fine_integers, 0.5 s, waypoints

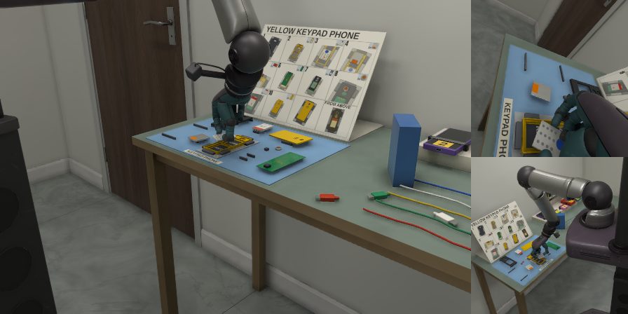R 413 -141 29, -4 4 -100, 71 71 0, 20, tips 17 22 107, 17 71 108, 6 44 70, -10 40 63, -22 39 57. Base. Camera -418 -607 366, 82 43 -37, 46 -89 -2
41281,-14126,2950,-11852,-28530,-319,1968,1678,2249,10664,1676,7061,10776,630,4374,7038,-1014,4046,6295,-2158,3929,5653,0,0,0

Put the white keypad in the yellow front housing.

41415,-12993,1655,-4987,-30424,-89,1794,1684,2392,10627,1633,7004,10726,628,4372,7075,-1023,4060,6292,-2136,3927,5673,-122,-44,5
